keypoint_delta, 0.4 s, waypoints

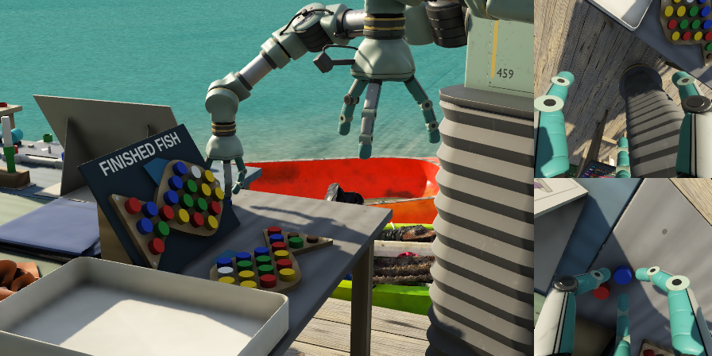R -111 563 1701, 0 100 0, 95 0 -33, 43, tips 0 -29 147, 25 15 146, -26 15 146. L 169 261 1041, 0 100 0, -58 0 81, 142, tips 0 82 147, 71 -41 147, -71 -41 147. Base. Camera 601, 0 30 95, 100 1 0

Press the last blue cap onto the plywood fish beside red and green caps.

R499521499514500496485500506t500509500i493497500m507496500 B500500500
